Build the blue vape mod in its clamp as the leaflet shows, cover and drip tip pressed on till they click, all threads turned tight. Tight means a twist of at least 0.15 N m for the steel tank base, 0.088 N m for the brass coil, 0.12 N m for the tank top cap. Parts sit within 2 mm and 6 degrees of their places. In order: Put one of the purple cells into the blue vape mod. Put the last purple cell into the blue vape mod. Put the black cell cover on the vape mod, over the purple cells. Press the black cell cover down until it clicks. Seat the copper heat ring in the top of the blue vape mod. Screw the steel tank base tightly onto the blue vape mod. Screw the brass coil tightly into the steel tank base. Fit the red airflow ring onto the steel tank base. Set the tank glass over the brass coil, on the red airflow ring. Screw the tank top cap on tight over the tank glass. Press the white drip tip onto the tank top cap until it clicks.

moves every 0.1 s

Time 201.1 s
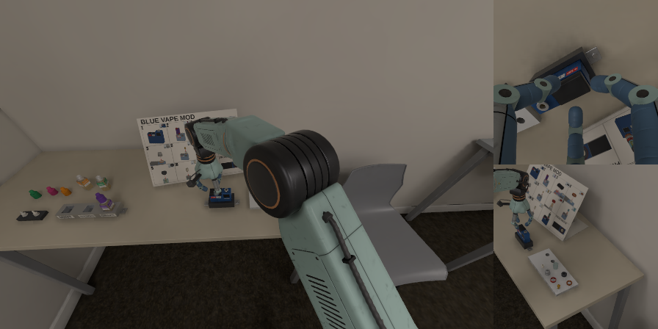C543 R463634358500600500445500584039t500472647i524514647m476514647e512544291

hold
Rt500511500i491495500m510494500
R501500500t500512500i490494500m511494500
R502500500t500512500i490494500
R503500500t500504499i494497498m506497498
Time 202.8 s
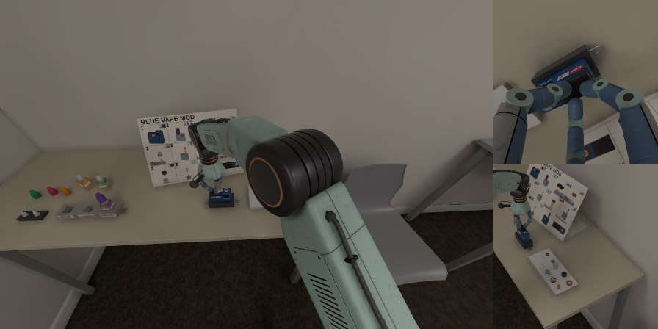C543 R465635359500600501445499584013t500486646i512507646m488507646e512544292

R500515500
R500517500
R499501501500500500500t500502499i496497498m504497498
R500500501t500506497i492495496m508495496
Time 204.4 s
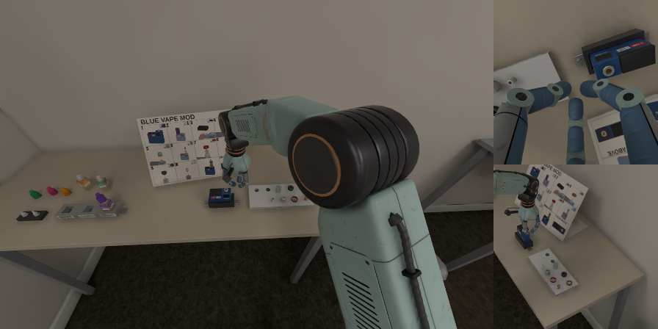C543 R490626358500600500429500571013t500486646i513507646m488507646e525532287

R521501500500495499500
R509502500
R502501500
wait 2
Rt500499501i500501501m499501501
Rt500489504i510506504m490506504
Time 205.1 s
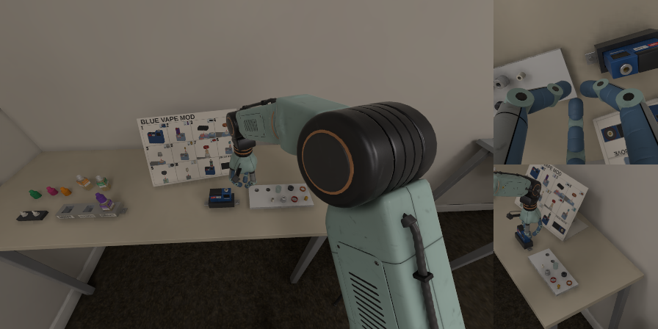C543 R493627358501600500427500568013t500485647i513507646m488507646e528531286

Rt500471507i526515507m470517507
Rt500447503i547527503m460523505
Rt500446497i549528497m457524499
Rt500465495m470517496
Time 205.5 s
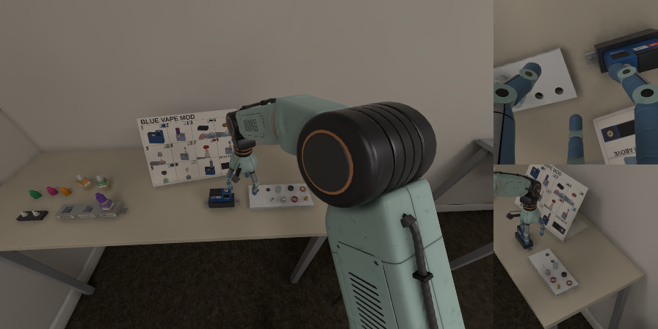C543 R493627358501600500427500568085t500448654i543525653m458524654e528531286

Rt500481495i519511494m477513493
Rt500492497
Rt500494498
hold
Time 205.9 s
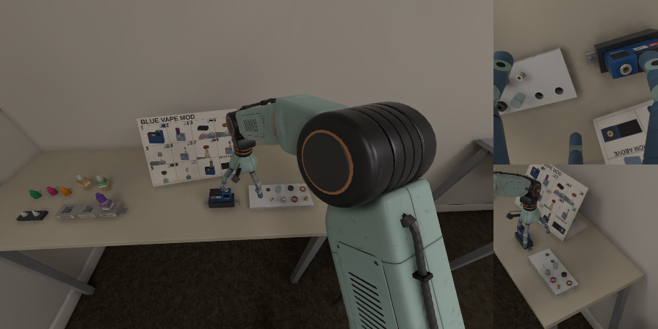C543 R493627358501600500427500568142t500419647i570541647m430540647e528531286

Rt500499500i499500500m500500499
R506501501t500514500i490494500m511494500
R515503504499499500500t500513500
R526505507499498501500t500511499i491495499m510494500
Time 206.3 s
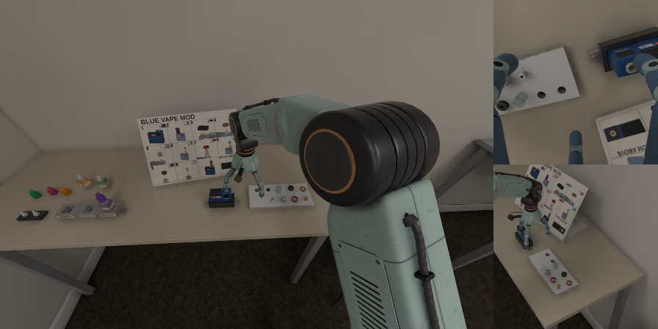C543 R495627359501600500427500568134t500425648i565538647m435537647e529531286

R536507509500497501500t500506499i492495499m510494500
R543508510500496500500t500506500i491495500m510494500
R546508512500496500500t500505500i490494500m510494500
R547509512500495500500t500506500i489494500m510494500
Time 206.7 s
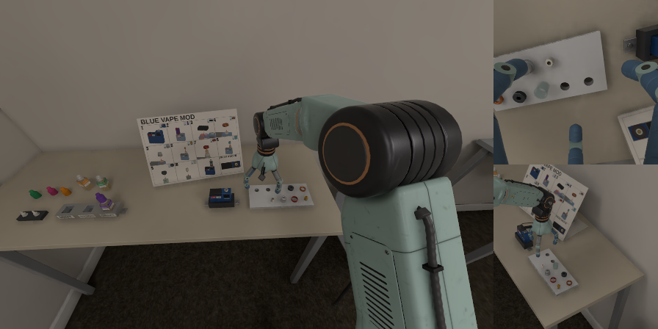C543 R514631364500600499423500564107t500436647i553530647m449529647e536531289

R547509512500494499500t500507500i490494500m510494500
R547508512500494499500t500508500i490494500m510494500
R546508512500495500500t500509500i490494497m510494496
R547509512501495500500t500509500i490494494m510494492
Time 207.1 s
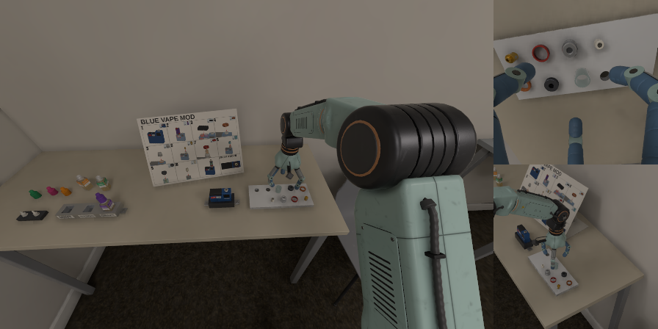C543 R535634369500600499418500557083t500444647i541524646m461523646e544534292

R547509512501495500500t500509500i490494490m511494487
R543512511500495500500t500508500i489494488m510494489
R537518509500496499500t500512493i490494491m510495493
R526520506500497499500t500512490i492495495m504498497
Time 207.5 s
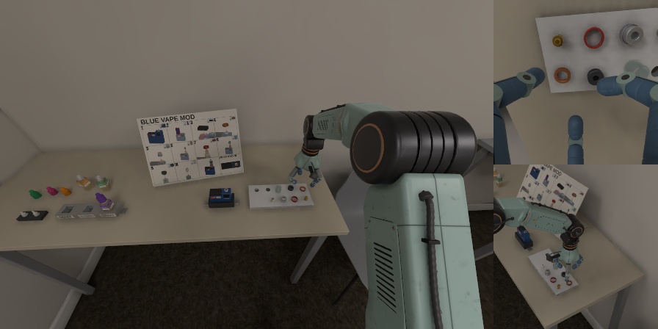C543 R552639374499600499414500551059t500454647i529517635m472516634e551539297

R512519503t500512488i497498499m504498499
R503513501t500512491i497499500
R501506500t500509495
Rt500502502i497498499m502499499
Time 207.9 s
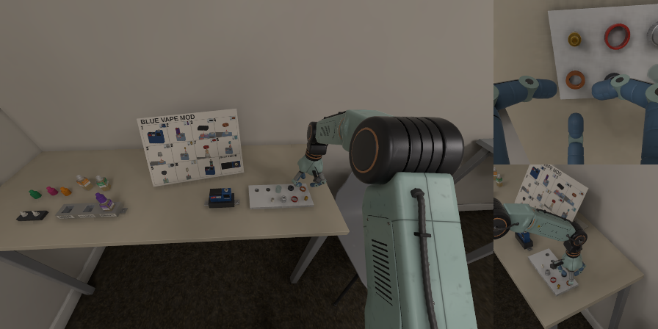C543 R558646375500600499413500550039t500471633i523514633m477513632e553542300

Rt500497503i494496497m505497498
Rt500498499i500499500m500500501
Rt500504497i501501501m499500501
R499503500
